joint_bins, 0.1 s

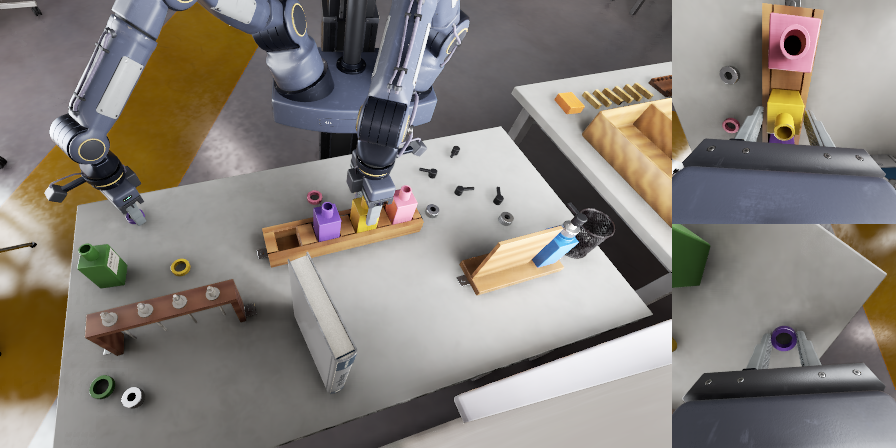R joints 19 45 -32 75 8 52 0, 461 -532 15, 0 0 -100, -71 -71 0, 36. L joints -46 58 -32 77 10 59 123, 513 -22 91, 0 0 -100, 97 23 0, 59. Torso joints 485. Base. Camera 957 -148 693, -55 8 -83, 7 100 5

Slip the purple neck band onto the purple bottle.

128 127 128 129 128 128 128 60 128 127 128 127 128 129 128 136 128 128 128 128
